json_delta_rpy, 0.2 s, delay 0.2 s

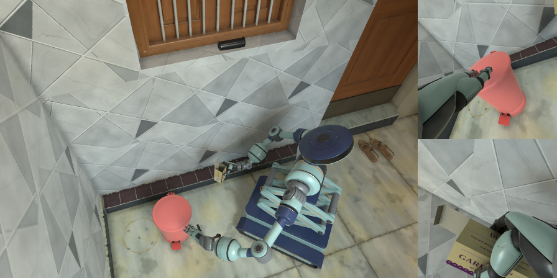R 566 68 468, 23 96 13, 97 -23 -4, 59, tips 15 10 124, 21 84 125, 4 84 125, -13 86 122. L 492 551 405, 7 -3 -100, -95 31 -8, 32, tips 61 -100 76, 27 -143 97, 4 -151 105, -17 -141 101. Camera 150 1110 2301, 27 -55 -79, -89 -45 1

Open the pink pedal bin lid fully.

{"right": {"grip": 0.46}, "left": {"position": {"x": 1.6, "y": 0.5, "z": -14.7}, "grip": 0.31}}
